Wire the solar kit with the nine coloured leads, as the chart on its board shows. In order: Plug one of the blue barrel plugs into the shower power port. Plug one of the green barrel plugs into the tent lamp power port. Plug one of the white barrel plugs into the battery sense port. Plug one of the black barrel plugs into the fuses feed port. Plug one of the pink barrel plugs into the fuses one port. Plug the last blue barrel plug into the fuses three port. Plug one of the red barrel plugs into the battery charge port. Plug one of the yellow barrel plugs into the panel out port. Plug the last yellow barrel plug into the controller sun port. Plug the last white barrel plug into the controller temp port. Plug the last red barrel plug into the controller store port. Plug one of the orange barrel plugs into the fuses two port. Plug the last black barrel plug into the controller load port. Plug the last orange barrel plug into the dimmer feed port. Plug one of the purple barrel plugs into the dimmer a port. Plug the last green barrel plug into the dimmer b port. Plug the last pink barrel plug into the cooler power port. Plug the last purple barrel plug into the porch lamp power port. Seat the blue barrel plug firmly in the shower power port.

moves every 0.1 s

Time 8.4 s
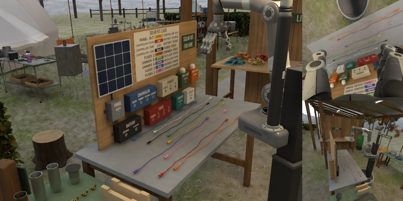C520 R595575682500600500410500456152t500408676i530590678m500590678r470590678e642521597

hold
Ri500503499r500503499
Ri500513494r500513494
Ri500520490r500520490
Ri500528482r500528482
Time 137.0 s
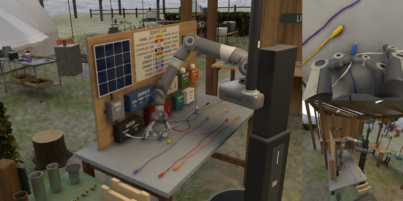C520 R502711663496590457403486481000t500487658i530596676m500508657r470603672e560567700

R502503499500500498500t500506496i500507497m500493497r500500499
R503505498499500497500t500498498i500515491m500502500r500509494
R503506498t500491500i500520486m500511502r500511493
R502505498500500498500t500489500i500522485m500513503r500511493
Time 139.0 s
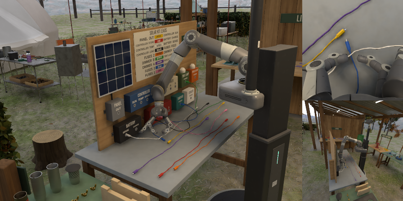C520 R503704664498590457402489481023t500476658i530625656m500522660r470622660e561561699

Rr500504496
Rr500501499
hold
hold
hold
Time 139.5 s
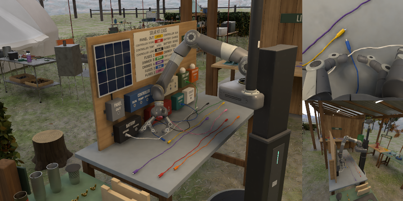C520 R503704664498590457402489481023t500476658i530625657m500522660r470625656e561561699

R502502496500497500500t500501500m500499500
R504505491500494500500
R504510489500491500500
R504514490500490500500t500502500m500498500
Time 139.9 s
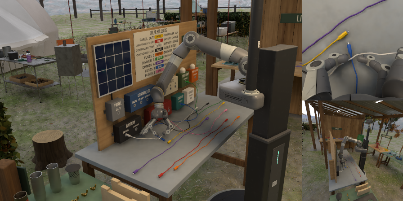C520 R504706661502590457404489473022t500476658i530625657m500521660r470625657e560563698

R503515493500493500500t500502499i500498501m500496498r500498502
R502514497500496500500t500502500i500499500m500498500r500499500
R501511499t500503499i500498502m500495498r500498502
R501508499t500501500i500502499m500500501r500500499
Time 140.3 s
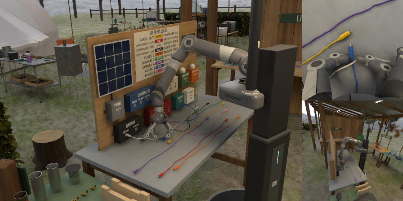C520 R505712659506590457407490466015t500479657i530624657m500518659r470622660e557569697

R500504500500500500500r500504496
Rm500502501r500504497
Rt500499502r500505496
Rt500502502m500496500r500503497
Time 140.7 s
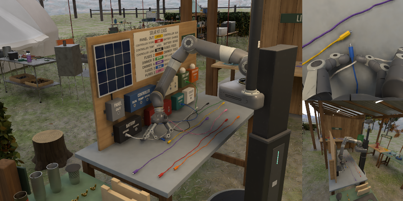C520 R505713659506590457407490466016t500479657i530625657m500519660r470625657e557569697

Rt500504501m500495500
Rt500504501
Rt500504501m500495500
Rm500495500
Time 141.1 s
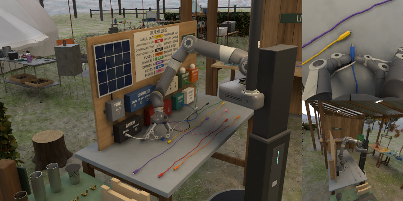C520 R505713659506590457407490466007t500483657i530625657m500514660r470622660e557569697

Rt500499500m500497498
Rt500506497i500497503m500488493r500499500
Rt500511494i500493506m500481488r500496503
Rt500513494i500490508m500479487r500493506
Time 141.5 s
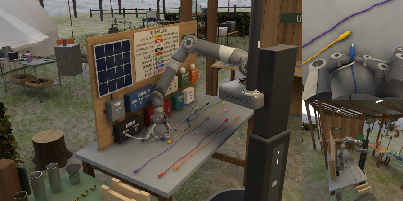C520 R505713659506590457407490466006t500483657i530622659m500512660r470618663e557569697

Ri500492507r500493505
R500503500t500513493i500492506m500479487r500493505
R500504500i500492506r500493505
Ri500492505r500492506
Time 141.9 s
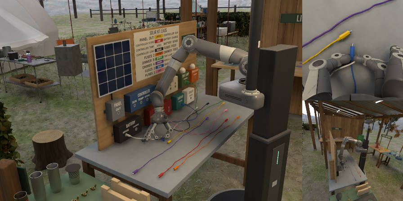C520 R505712659505590457407489466006t500483657i530611668m500512660r470615665e557569697

Ri500493504
hold
R500503500t500514493i500494503
Ri500493503
hold
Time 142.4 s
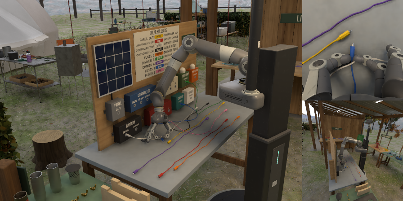C520 R505712659504590457407488466006t500483658i530602673m500512660r470614666e557569697

Ri500494503m500478486
Ri500495502
hold
R501502500
R501497500
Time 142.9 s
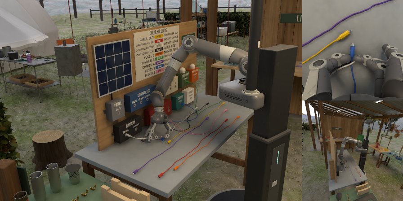C520 R505712659504590457407488466005t500483658i530594676m500512660r470614666e557569697

R501490499500501498500
R502479499501504497500
R502470499502507497500t500513492m500479487
R502463499504512497500t500511494i500499501m500482490
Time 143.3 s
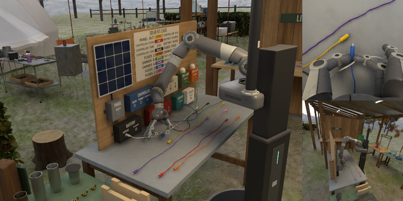C520 R505704659504591458405492471005t500483658i530594676m500512661r470608670e559561695

R502461499505515497500t500512493m500480488
R504461501505517497500t500514492i500500501m500478486
R506464504504517497500t500515491m500477485
R509467507504516497500i500501500
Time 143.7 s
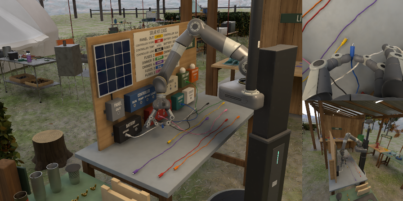C520 R506689659499593464400496493005t500483659i530594677m500512661r470608670e565542688

R511470510505517498500
R513473514505517499500i500501499
R516477517505517499500
R518483519504517500500
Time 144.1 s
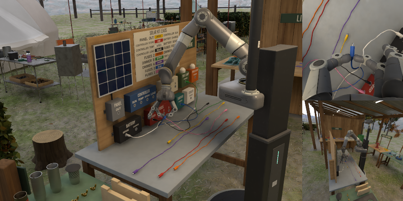C520 R512675666491596474403497523005t500484659i530595676m500512661r470608670e574527681

R518488521504516500500
R519491522505517501500
R519494522505517501500
R519497522504517502500
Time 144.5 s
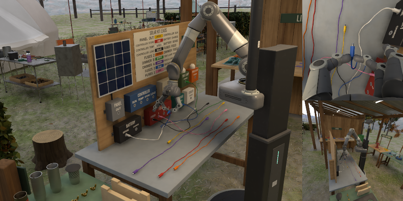C520 R519671674485597482411494544005t500484659i530595676m500512661r470608670e582519678

R519499523504517502500
R519500523504516502500
R519500522503516503500
R519500521503517504500
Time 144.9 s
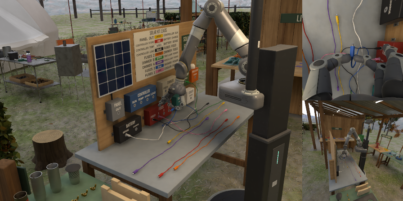C520 R528670686477597494428487568005t500484659i530595676m500512661r470608670e588515678

R519500521503517504500
R519500521503517504500
R519501522502517504500
R518501522502517504500
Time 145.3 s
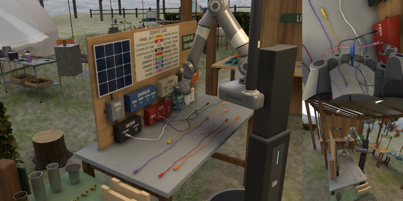C520 R536670696470595504449480584005t500484659i530595676m500512661r470608670e595514683

R518500522502517505500
R518500521501517505500
R519501522500517505500t500513492i500499501m500479486
R517502524500516506500t500511493i500498501m500482489
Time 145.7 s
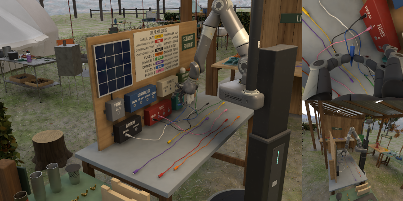C520 R543670705466593513472476593005t500484659i530595676m500512661r470608670e603514691

R515504524500517506500t500511494
R513506525499517506500t500507496i500498501m500488493r500499501
R511508525499517506500t500509495i500499500m500486492
R508511527499517506500t500508495m500487492e518518529
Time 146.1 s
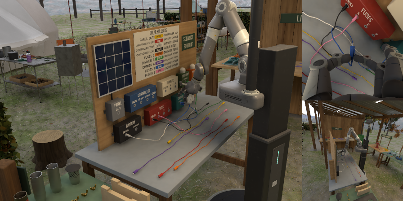C520 R550673718462590523502476597005t500483659i530593677m500512661r470607671e612519702

R504514526498516506500t500509495m500486492e515521530
R499516525497516506500t500510494i500501499m500484490e509523528
R495518524497516506500t500512493m500482489e505525527
R491521522497516505500t500513492m500480487r500501499e501528526
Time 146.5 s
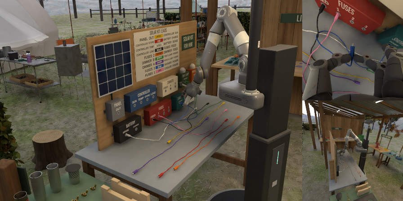C520 R550680729461587529529482594005t500483659i530593677m500512661r470607671e616529715

R487523521496516505500t500514491i500501500m500478485e497530524
R484524519495517506500t500515491m500477485r500499500e494531522
R482524517495516506500r500497502e492532520
R481524516495515505500r500495503e491532517
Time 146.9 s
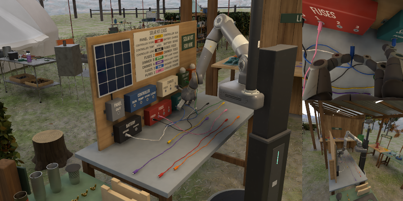C520 R544690737461587531550491586005t500484659i530594676m500512661r470606671e613543725

R481524515496513504500
R483520512497509503500r500498501
R486516510498505502500
R491511508r500499500
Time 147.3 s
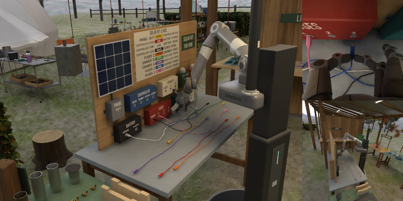C520 R535700744462587532565500576005t500484659i530594676m500512661r470602673e609554730

R494508505500501500500t500513492m500478486r500498501
Rt500512493i500499500m500480488r500498501
R499501500t500508495i500498501m500486492r500496502
Rt500507496m500488493r500497501
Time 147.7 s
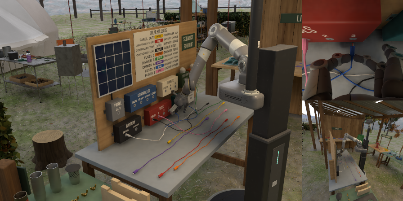C520 R533702745463587533566500575005t500484659i530593677m500512661r470600674e607556730

Ri500500501
Ri500501500r500498501
Ri500501499r500497501
hold
hold
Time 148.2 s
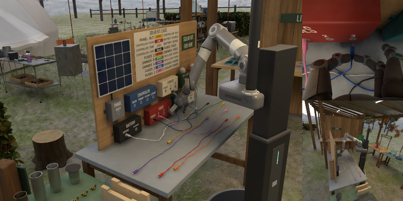C520 R533702745463587533566500575005t500483659i530593677m500512661r470595676e607556730

R498499502
R496498504
R495499505500499500500
R495500503
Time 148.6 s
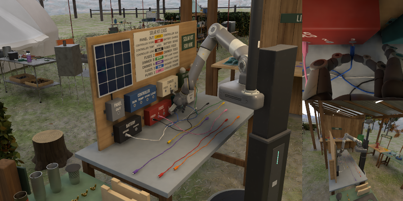C520 R531702747462587532565500576005t500483659i530594676m500512661r470594676e606556730

R497499502
R498499502
hold
Rt500509495i500501500m500485491
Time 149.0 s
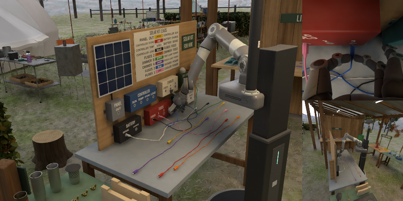C520 R531702747462587532565500576005t500484659i530594676m500512661r470594676e605556729

Rt500510494m500483490
Rt500511493m500481488
Rt500514491m500477484r500501500
R499498502t500519487m500470477
R499497504t500520487m500469477
R499496505r500499500
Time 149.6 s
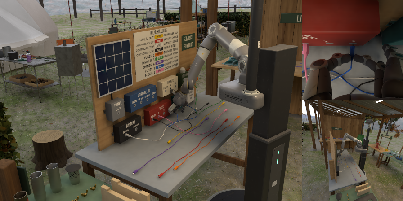C520 R531701747462587532565500576005t500484659i530595676m500512661r470596676e605555729

R499496506t500520486
R498497507
R497498508
R497499507501501501500
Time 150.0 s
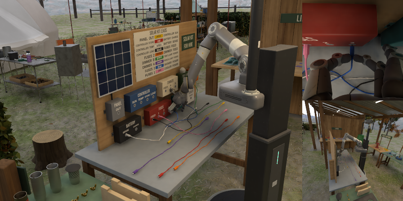C520 R531700748462587532565500576005t500483659i530595676m500512661r470594676e605554728

hold
R499500505
R501500504
R501500503503500503500
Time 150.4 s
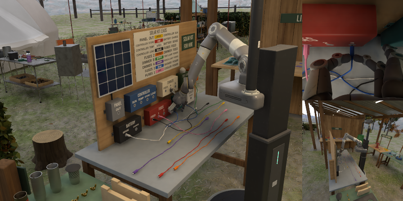C520 R531700748462587532565501576005t500483659i530595676m500512662r470594676e606555729

R501501503506500506500
R501501503507500507500
R500500502507500508500
R500500502509500510500
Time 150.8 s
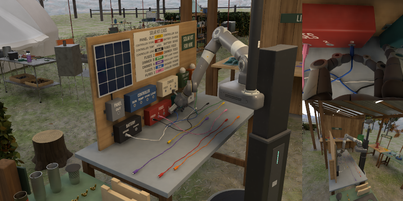C520 R531701748453579539564500577005t500483659i530595676m500512662r470594676e616564735

R500501502511500513500
R500501502512500515500
R499501502512499515500
R499500501513499515500
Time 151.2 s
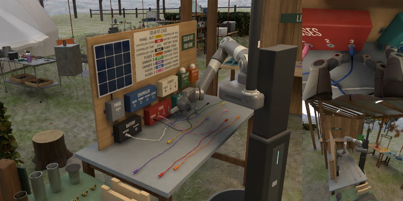C520 R531701748439560551563500577005t500484659i530595676m500512662r470594676e629583741

R498500502512499515500
R496500503507500509500
R494499505503500503500
R492498506
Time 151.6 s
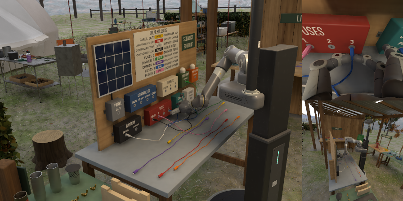C520 R531701748431546556563500578005t500484659i530595676m500512661r470594676e636596742

R490499508
R490499509
R492500507
hold
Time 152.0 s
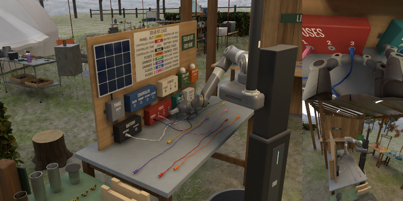C520 R530701749431546556563500578005t500483659i530595676m500512661r470594676e635596742

hold
hold
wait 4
R496499504t500511494m500483490
R499499502t500499500m500499500
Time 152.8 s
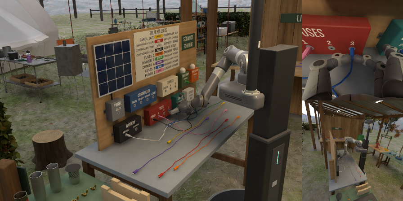C520 R530701749431546556563500578005t500483659i530595676m500512661r470594676e635596742

R499499501t500498500m500501500
R499499501t500497500m500503500
Rt500496500m500505500
R501500500t500492500i500508496m500509500r500509496
